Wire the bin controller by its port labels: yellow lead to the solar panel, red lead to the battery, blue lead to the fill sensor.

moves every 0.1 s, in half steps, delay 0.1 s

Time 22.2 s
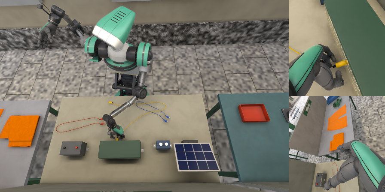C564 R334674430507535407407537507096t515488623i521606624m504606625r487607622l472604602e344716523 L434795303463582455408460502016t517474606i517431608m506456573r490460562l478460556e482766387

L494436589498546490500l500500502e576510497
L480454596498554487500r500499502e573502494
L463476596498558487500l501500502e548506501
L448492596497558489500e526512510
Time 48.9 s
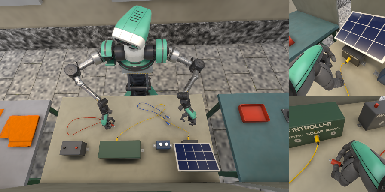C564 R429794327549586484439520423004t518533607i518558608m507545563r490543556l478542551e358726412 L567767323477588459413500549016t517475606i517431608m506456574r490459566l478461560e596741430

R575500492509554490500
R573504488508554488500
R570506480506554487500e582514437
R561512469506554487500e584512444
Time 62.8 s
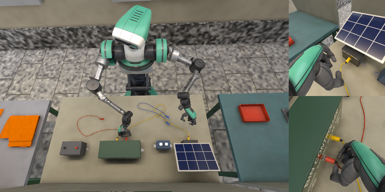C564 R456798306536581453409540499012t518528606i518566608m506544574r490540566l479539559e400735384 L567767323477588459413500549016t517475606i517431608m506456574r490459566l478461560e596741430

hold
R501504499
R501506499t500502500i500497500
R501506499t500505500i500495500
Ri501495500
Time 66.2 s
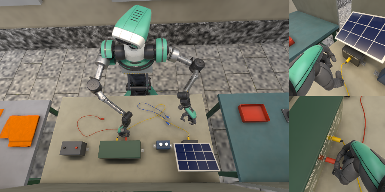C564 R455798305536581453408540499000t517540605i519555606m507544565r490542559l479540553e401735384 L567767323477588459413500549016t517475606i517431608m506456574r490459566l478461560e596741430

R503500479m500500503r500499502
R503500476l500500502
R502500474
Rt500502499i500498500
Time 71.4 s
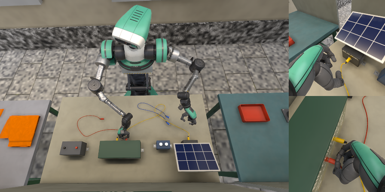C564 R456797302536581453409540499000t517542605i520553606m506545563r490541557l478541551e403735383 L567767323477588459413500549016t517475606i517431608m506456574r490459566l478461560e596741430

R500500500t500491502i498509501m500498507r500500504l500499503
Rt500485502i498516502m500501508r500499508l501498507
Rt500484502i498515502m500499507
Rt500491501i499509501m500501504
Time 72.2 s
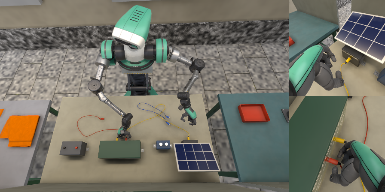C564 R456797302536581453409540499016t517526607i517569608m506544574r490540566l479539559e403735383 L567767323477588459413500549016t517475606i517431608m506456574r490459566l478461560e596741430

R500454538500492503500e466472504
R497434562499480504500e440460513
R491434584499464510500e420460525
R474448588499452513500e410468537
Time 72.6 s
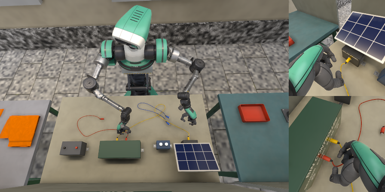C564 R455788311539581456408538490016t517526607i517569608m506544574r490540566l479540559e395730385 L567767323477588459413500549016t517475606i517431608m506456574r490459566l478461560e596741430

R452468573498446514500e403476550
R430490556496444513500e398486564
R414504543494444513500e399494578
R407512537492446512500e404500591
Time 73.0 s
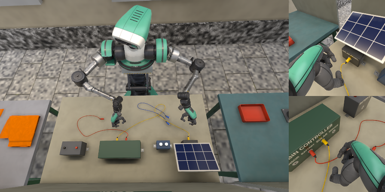C564 R444782326544585470416528454016t517526607i517569608m506544574r490540566l479540559e375725395 L567767323477588459413500549016t517475606i517431608m506456574r490459566l478461560e596741430

R404516534492446512500e411500600
R402518533491446510500
R401518531489444509500
R401518531489444509500
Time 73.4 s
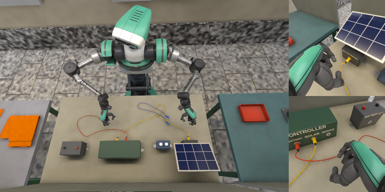C564 R424786334547587483439518423016t517526607i517569608m506544574r490540566l479540559e356725416 L567767323477588459413500549016t517475606i517431608m506456574r490459566l478461560e596741430

R401520531488446508500
R406518528486448506500
R415516528487452505500
R420516525489456503500
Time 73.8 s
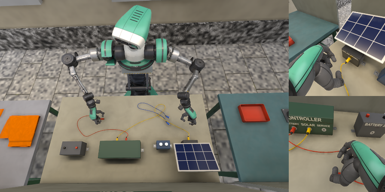C564 R403790341547588494473508404016t517526607i517569608m506544574r490540566l479540559e347726438 L567767323477588459413500549016t517475606i517431608m506456574r490459566l478461560e596741430

R429514522489460503500
R441510517490466502500
R466504510494480500500
R489500503
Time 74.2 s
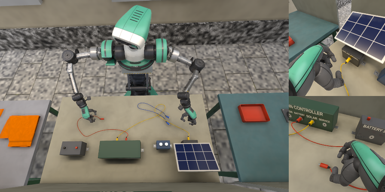C564 R389793345547588500499501400016t517526607i517569608m506544574r490540566l479540559e345726447 L567767323477588459413500549016t517475606i517431608m506456574r490459566l478461560e596741430

hold
hold
R518518501
R537538501
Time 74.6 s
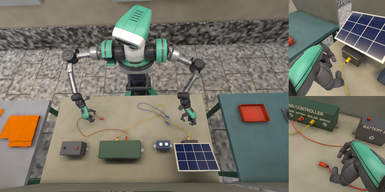C564 R389793345547588500500500400016t517526607i517569608m506544574r490540566l479540559e345726448 L567767323477588459413500549016t517475606i517431608m506456574r490459566l478461560e596741430

R547550502
R545552501499498501500t500503500i500497500
R534546501t500505500i500495500
R520534499i500495500
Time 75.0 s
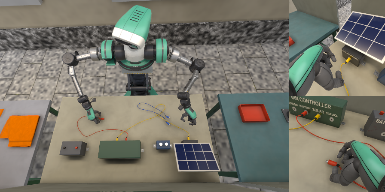C564 R399804345547588501501500400014t517527607i517567608m506544574r490540566l479540559e346727443 L567767323477588459413500549016t517475606i517431608m506456574r490459566l478461560e596741430

R507520501i500495500
Ri501495500
Rt501501500i501495500
R500498500t501502500i501495500
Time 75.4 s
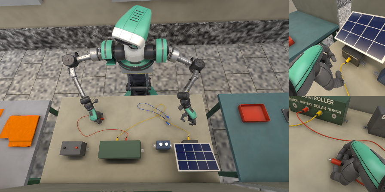C564 R400807345547588501501500400007t517531607i518561608m506544574r490540566l479540559e347729440 L567767323477588459413500549016t517475606i517431608m506456574r490459566l478461560e596741430

Rt500503500i500495500
Rt499504500i500494500
Rt500503497i501496497m500500499r500500499
Rt501507495i502493494m500500497r500500497l500500498
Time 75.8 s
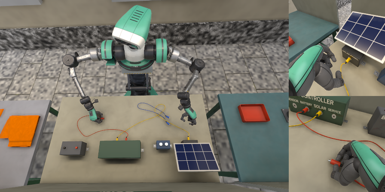C564 R400807345547588500501500400003t517532608i518557609m507544574r490540566l479540559e347729440 L567767323477588459413500549016t517475606i517431608m506456574r490459566l478461560e596741430

Rt501510494i502490493
Rt501508496i502491495m500500497r500500497l501500497
Rt500504498i501494497m500500497r500500497
Rm500500497l501501498
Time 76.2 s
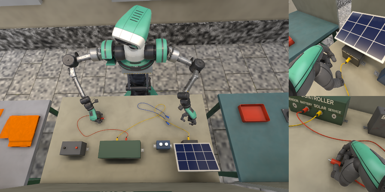C564 R400807345547588501501500400003t518533606i519558608m507544570r491540562l479540556e347729440 L567767323477588459413500549016t517475606i517431608m506456574r490459566l478461560e596741430

Rm500500497r500500497l500500498
R497476500500510500500m500500497l500500498
R493442499500522500500m500500497r499500497l500500498
R478432491500534500500i501494496m500500497l500501498
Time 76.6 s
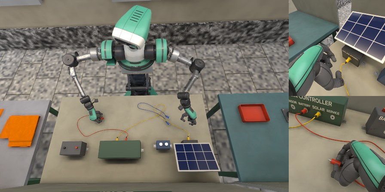C564 R400804345547588498496500400003t518533606i518558608m507544566r491540559l479540554e346728441 L567767323477588459413500549016t517475606i517431608m506456574r490459566l478461560e596741430

R461444483500546500500t500505497i501493496m500500497r500501498l500501498
R448466477500552500500t501506496i502492495m500501498
R439484472500554500500t501508496i502490494r500501499l500501499
R438496467500554500500t501509495i502489493r499502499l500501499
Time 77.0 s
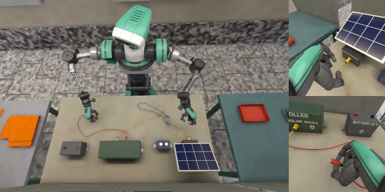C564 R391794341543589483463500407003t518533606i519558608m507544563r490541557l479541552e346726447 L567767323477588459413500549016t517475606i517431608m506456574r490459566l478461560e596741430

R436500469500554500500t501510494i503488492
R438500470501554501500
R438500470501554501500
R439502469500552500500t502511494r500501500e505500462
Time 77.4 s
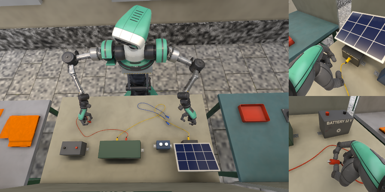C564 R377794333533589468430500429002t516534607i528556608m507545563r490542556l478542551e346727443 L567767323477588459413500549016t517475606i517431608m506456574r490459566l478461560e596741430

R438502467500552500500e509496454
R440502462501554501500t505511494
R447508457503554500500
R455514445503552500500
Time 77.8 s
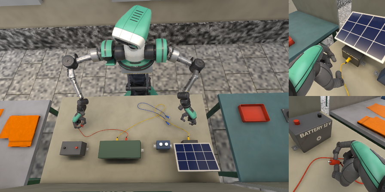C564 R363794325518589458408500461002t516534607i527556607m507545563r490543556l478542551e348726434 L567767323477588459413500549016t517475606i517431608m506456574r490459566l478461560e596741430

R463520434501550501500t506511493i494489493
R479522434501542501500
R492522444501532501500
R500514462500518500500i502489494
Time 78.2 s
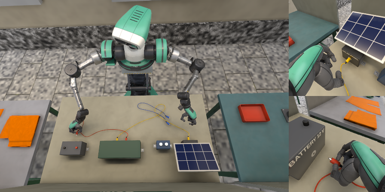C564 R355798312503590456400500493003t520533607i518557608m507545563r490543556l478542551e356729416 L567767323477588459413500549016t517475606i517431608m506456574r490459566l478461560e596741430

hold
Rt500509495i501491496
Rt500504497i498494496m500501499r500500499
Ri499495497
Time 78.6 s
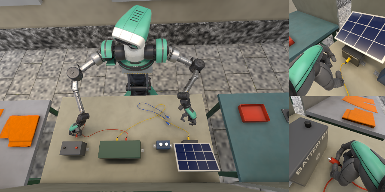C564 R355800309501590456400500498003t520533606i520558608m507545563r490543556l478542551e361731409 L567767323477588459413500549016t517475606i517431608m506456574r490459566l478461560e596741430

Rt500504498
hold
Ri500495497
Ri500495497
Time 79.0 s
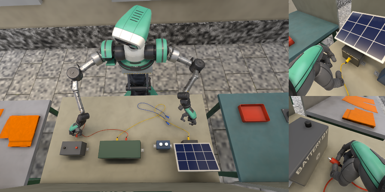C564 R356800309501590456400500498004t520533607i519558608m507546562r490543556l478542551e361731409 L567767323477588459413500549016t517475606i517431608m506456574r490459566l478461560e596741430

R501494520t500502499i500498499e489490512
R499488551t500500499i501500500e471484538
R498482579500502500500t500499500i500501500
R499480599t500498500i500502500
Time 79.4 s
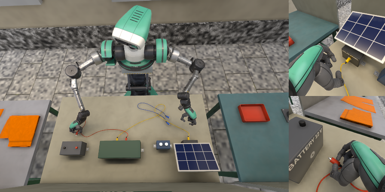C564 R355798316501590456400500498004t520533606i519558608m507546562r490543556l478542551e358729413 L567767323477588459413500549016t517475606i517431608m506456574r490459566l478461560e596741430

R498478606t500497501i500502500
R498478606t500496500i500504500m500500501r500500501
R500482595t498493500i499509500m500499505r500499502l500499501
R501486576t498495499m500498507r500498506l501498505
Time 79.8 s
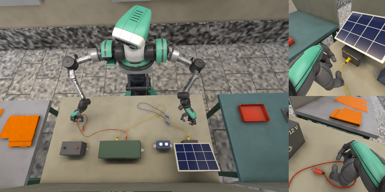C564 R355794338500589455400500499010t520529607i519562608m507546563r490543556l478542551e349727432 L567767323477588459413500549016t517475606i517431608m506456574r490459566l478461560e596741430

R499490548t498498500m500498507r500499504l500498504
R500496521m500499507r500499506l501499506
Rr500499505
Rt499500500l501500504
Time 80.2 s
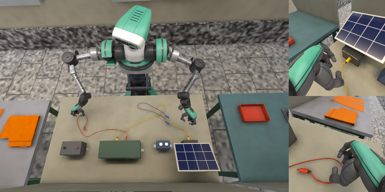C564 R355792346501590455400500499016t518525607i518569608m507543572r490541563l479539557e346726443 L567767323477588459413500549016t517475606i517431608m506456574r490459566l478461560e596741430

Rr500500502
R509500484499492501500r500500501
R526502459497482500500
R539504446496476499500m500500501
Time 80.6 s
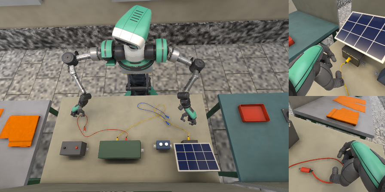C564 R357792344502589455400500495016t517525607i518569608m507543574r490540566l479540560e346726442 L567767323477588459413500549016t517475606i517431608m506456574r490459566l478461560e596741430

R537504447496476499500
R525502463497482500500
R511500485
R501500499
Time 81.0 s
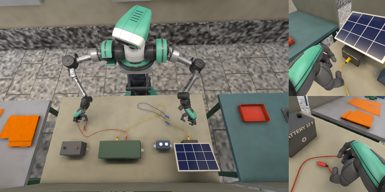C564 R363793334509588454402500480016t517525607i518569608m507543574r490540566l479540560e348727436 L567767323477588459413500549016t517475606i517431608m506456574r490459566l478461560e596741430

hold
R500500500
R502510489
R506528470e512500460
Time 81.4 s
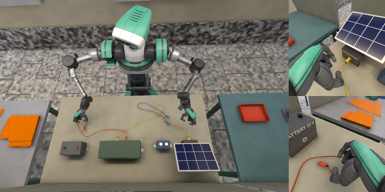C564 R363793334509588454402500480016t517525607i518569608m507543574r490540566l479540560e348727435 L567767323477588459413500549016t517475606i517431608m506456574r490459566l478461560e596741430

R507544457
R506550452t500501500i499499500
R507550463t500505500i500494500
R506538476
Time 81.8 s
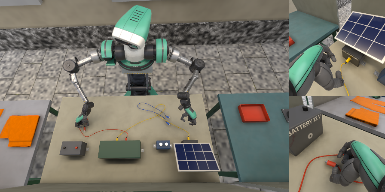C564 R365803325509588454402500480015t517526607i517568608m507543574r490540566l479540560e351728425 L567767323477588459413500549016t517475606i517431608m506456574r490459566l478461560e596741430

R501524490i501494500
Ri501494500
Rt501501500i501494500
R501498501t501502500i501494500
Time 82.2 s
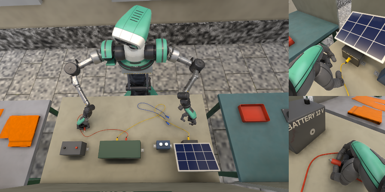C564 R365807323509588454402500480006t517530607i518560608m507543574r490540566l479540560e353731421 L567767323477588459413500549016t517475606i517431608m506456574r490459566l478461560e596741430

Rt500503500i500494500
Rt500501499i500499499
R500500500t500505497i501495496m500500498r500500499l500500499
Rt501510495i502491494m500500497r500500497l500500497
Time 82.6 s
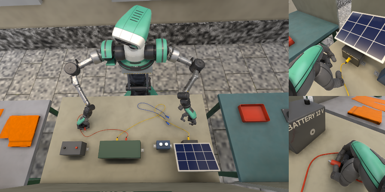C564 R366807323509588454402500480004t517531607i518557609m507543574r490540566l479540560e353731421 L567767323477588459413500549016t517475606i517431608m506456574r490459566l478461560e596741430

Rt501512494i502488493m500500497
Rm500500497r500500497l501500497
Rt500506496i500491495m500500497r500500497
Rt501503497i496494495m500500497l501501498
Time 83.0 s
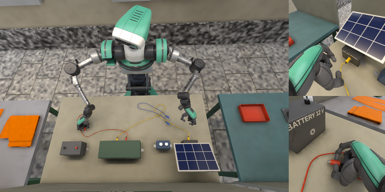C564 R366807323509588454402500480003t517533607i524557609m507543570r490540562l479540556e353731421 L567767323477588459413500549016t517475606i517431608m506456574r490459566l478461560e596741430

Rm500500497r500500497l500500498
Ri500493496m500500497l500500498
R500498500m500500497r500501497l500500498
R500474500
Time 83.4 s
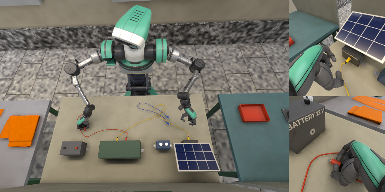C564 R366807323509588454402500480003t519533606i518558608m507544567r490540559l479540554e353731421 L567767323477588459413500549016t517475606i517431608m506456574r490459566l478461560e596741430

R497446500500502500500m500500497l500501498
R479434500500514500500
R457442493503526500500m500501498r499501499
R455474469503530500500e518490462
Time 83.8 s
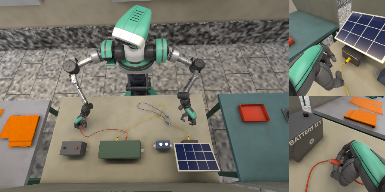C564 R362797323506588454401500487003t519533606i518558608m507544563r490541557l479541552e352729423 L567767323477588459413500549016t517475606i517431608m506456574r490459566l478461560e596741430

R466508439503526500500
R480524433501516501500t500504497i502492495m500501500r500501499l500501499
R493522448500508500500t500506497i502491495
R500512470t500507496i502490494r500501499
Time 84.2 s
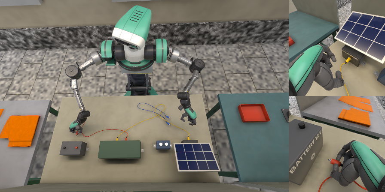C564 R356798311499589455400500503003t519533606i519558608m507545563r490542556l478542551e358729412 L567767323477588459413500549016t517475606i517431608m506456574r490459566l478461560e596741430

hold
Rt499503498i501493497
Rr500501500
Ri501493496
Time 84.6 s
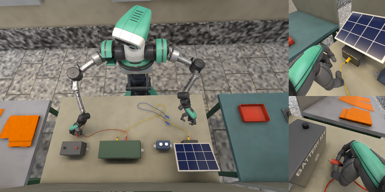C564 R356799309499589454400500504003t518533607i519558609m507545563r490543556l478542551e361730409 L567767323477588459413500549016t517475606i517431608m506456574r490459566l478461560e596741430

hold
hold
R499498499
R498498487504494501500
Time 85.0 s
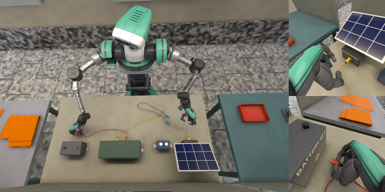C564 R356799309499589454400500503004t518533607i518557609m507545563r490543556l478542551e361730409 L567767323477588459413500549016t517475606i517431608m506456574r490459566l478461560e596741430

R499498475507490501500
R500498470506492500500
R502498472
R500498479
